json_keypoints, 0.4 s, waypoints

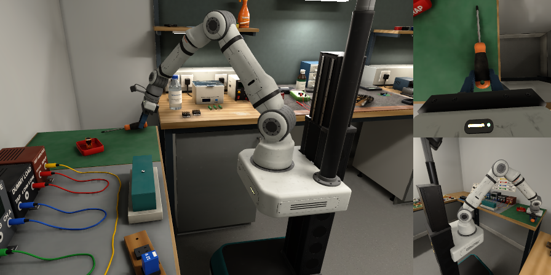R 558 -350 27, 40 3 -91, 9 -100 1, 31. Base. Camera 478 882 481, -17 -90 -39, -98 17 2
{"arm": {"points": [509.7, -353.9, 137.0, 555.8, -324.7, 27.1, 560.5, -375.8, 27.4]}, "base": [0.0, 0.0, 0.000]}

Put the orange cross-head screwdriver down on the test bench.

{"arm": {"points": [511.5, -353.5, 130.4, 555.1, -329.3, 19.3, 559.0, -370.2, 19.5]}}
